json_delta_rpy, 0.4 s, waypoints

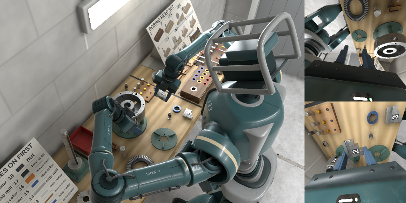R 406 -117 136, 21 13 -97, -97 -6 -22, 47. L 363 156 243, -25 -43 -87, 92 -40 -7, 42. Base. Camera -70 725 1219, 35 -55 -76, -85 -53 0

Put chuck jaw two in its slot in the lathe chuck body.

{"right": {"position": {"x": -27.2, "y": 82.0, "z": 66.6}, "rotation": {"roll": -6.2, "pitch": -13.5, "yaw": 29.8}, "grip": 0.34}, "left": {"position": {"x": 31.1, "y": -67.1, "z": 22.4}, "rotation": {"roll": 6.3, "pitch": 29.2, "yaw": 33.5}}, "base": {"forward": 0.1, "left": -0.1, "turn_left": 0.0}}
